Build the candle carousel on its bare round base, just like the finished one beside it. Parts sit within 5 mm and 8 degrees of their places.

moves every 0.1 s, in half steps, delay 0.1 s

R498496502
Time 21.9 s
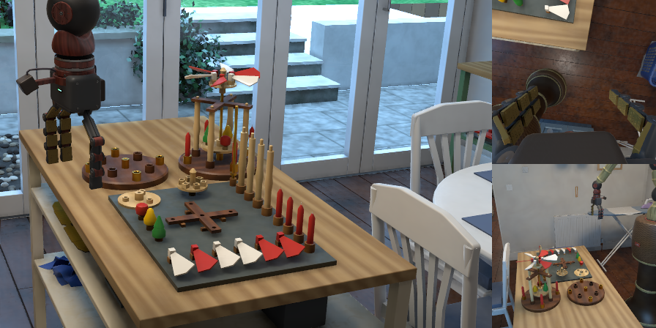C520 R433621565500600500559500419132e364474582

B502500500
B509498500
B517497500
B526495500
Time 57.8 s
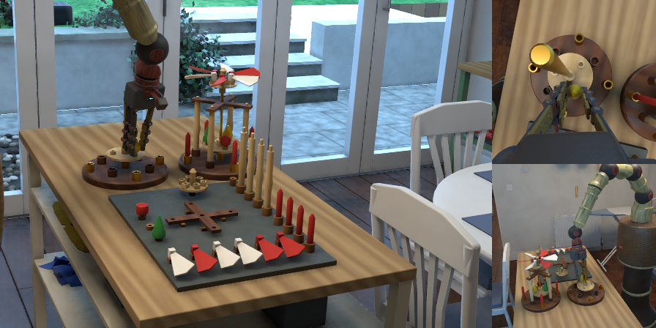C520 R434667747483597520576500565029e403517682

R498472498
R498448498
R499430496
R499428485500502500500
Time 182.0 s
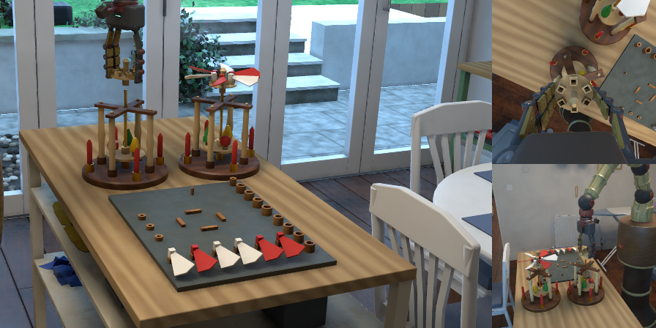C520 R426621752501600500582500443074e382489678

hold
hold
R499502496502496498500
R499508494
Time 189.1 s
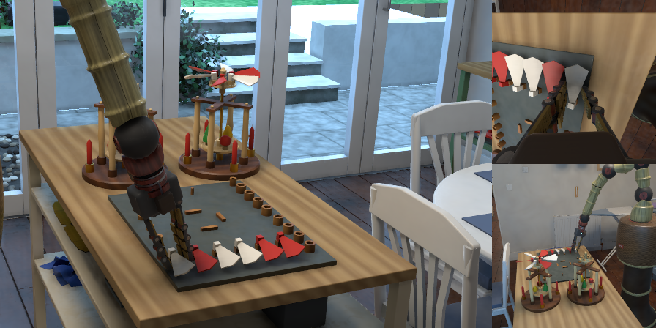C520 R472680613526595519422532446028e405521604

hold
hold
R498496502500500500495
R498494502
R498482502
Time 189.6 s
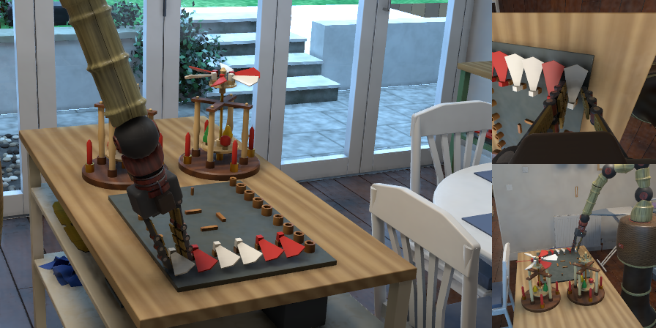C520 R472680613526595519422532446027e405521604

R496466501
R494452509498496500500
R490444520494488499500
R484434546490474500500
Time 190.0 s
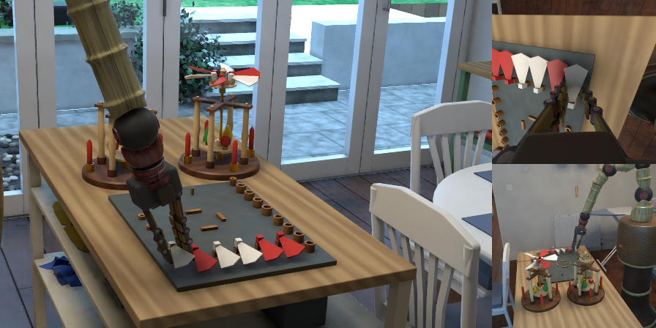C520 R471674614526595519423532445027e404516605

R477426571487460501500
R471420592483448503500
R466418605481440502500
R464420613481436502500
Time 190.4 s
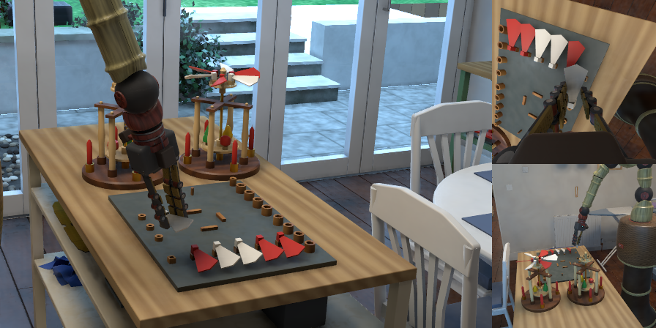C520 R467660626522596516439527425027e402502613

R464422615483434505500
R462426615484432507500
R461428617486430507500
R461430618488430508500
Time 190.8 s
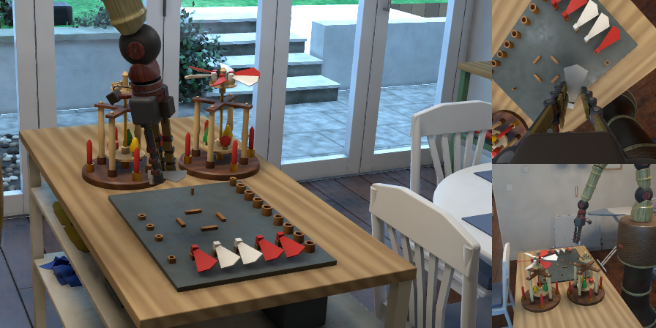C520 R460645649514598511478514403027e400486627

R461430618488430508500
R460434620490428508500
R462436621492428509500
R462438623494428511500
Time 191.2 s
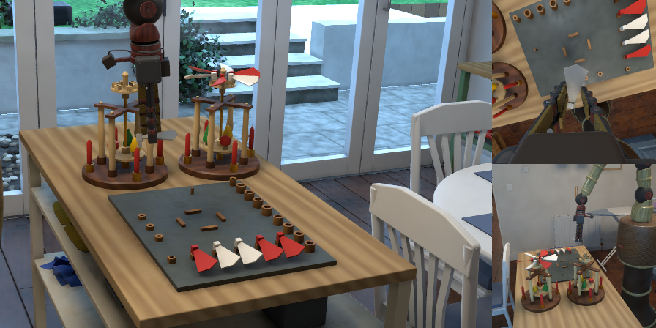C520 R452632672506600506526504404027e392479638

R462440623494426511500
R460442622495426513500
R460444622497426514500
R462446625499426514500
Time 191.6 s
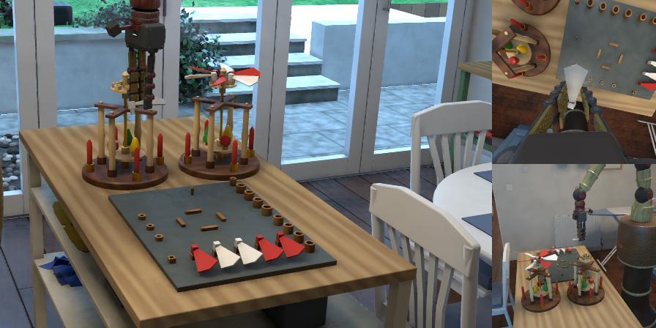C520 R444620697497600501570503428027e387477648

R462450625501424515500
R461454627503424517500
R459458626504424519500
R459464628506424520500
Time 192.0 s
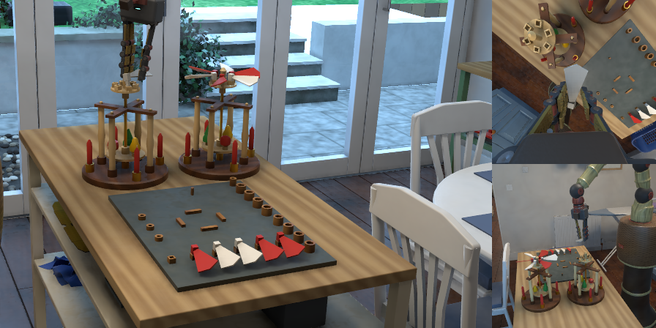C520 R436610722488599495596510472027e386481661

R458470630510424520500
R459484628512424521500
R460502622512426521500
R467530601510440519500
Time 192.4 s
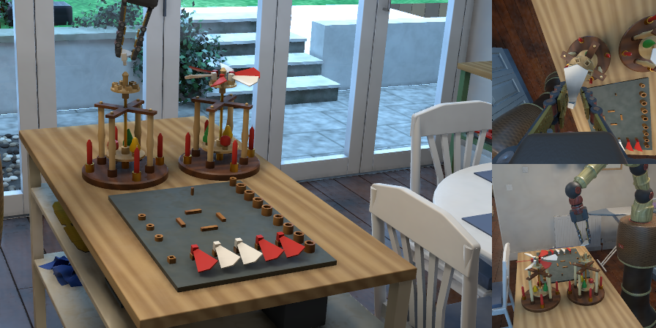C520 R427604749478597490594523525027e388490677

R474552574509456514500
R486560538509476508500
R494550511505490503500
R498528498
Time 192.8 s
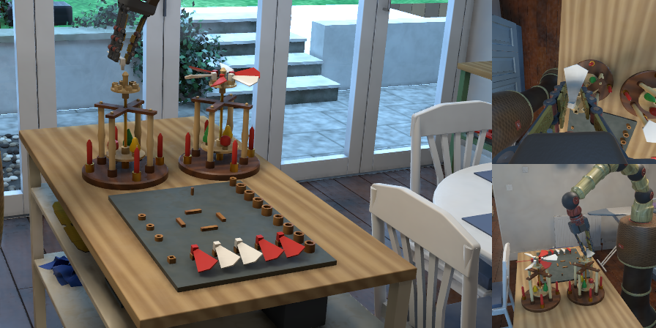C520 R421613766473595486578531555027e390505690

hold
hold
R498500498
hold
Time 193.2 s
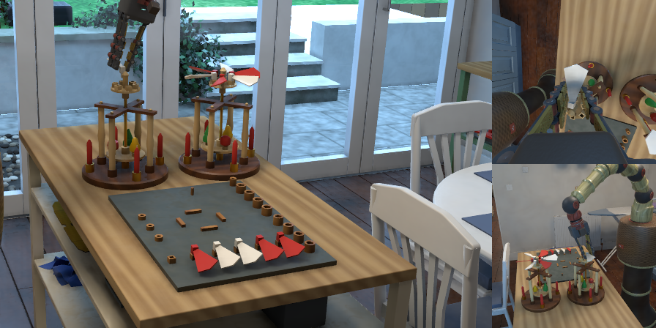C520 R421617766472595487577530556027e391507691

hold
hold
R500494492
hold
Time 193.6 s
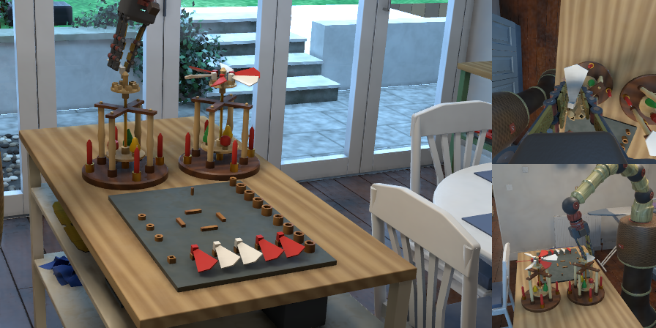C520 R421617766472595487577530556027e391507691

R502496492
hold
hold
R498496498
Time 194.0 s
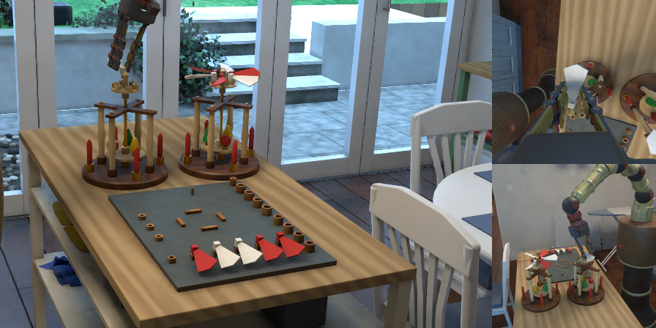C520 R422617765472595487577530556027e391507691

hold
R497500495
R497504493
R497506493
